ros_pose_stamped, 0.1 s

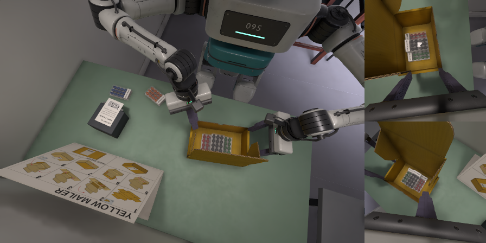R 470 -99 908, 20 25 -95, 52 -85 -12, 0. L 444 132 831, 4 -27 -96, -99 -15 0, 89. Base. Camera 676 -82 1501, -33 -10 -94, -29 96 0
right_pose: {position: {x: 0.4702, y: -0.0991, z: 0.9076}, orientation: {x: -0.953, y: -0.257, z: -0.130, w: 0.097}}
right_gripper: {position: 0.0000}
left_pose: {position: {x: 0.4444, y: 0.1324, z: 0.8309}, orientation: {x: 0.750, y: -0.647, z: 0.103, w: 0.089}}
left_gripper: {position: 0.0895}
base: {forward: 0.0000, left: 0.0000, turn_left: 0.000}

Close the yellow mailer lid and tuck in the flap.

right_pose: {position: {x: 0.4498, y: -0.0832, z: 0.9576}, orientation: {x: -0.910, y: -0.385, z: -0.147, w: 0.035}}
left_pose: {position: {x: 0.4438, y: 0.1331, z: 0.8199}, orientation: {x: 0.750, y: -0.648, z: 0.100, w: 0.085}}
left_gripper: {position: 0.0896}
base: {forward: 0.0000, left: 0.0001, turn_left: 0.000}
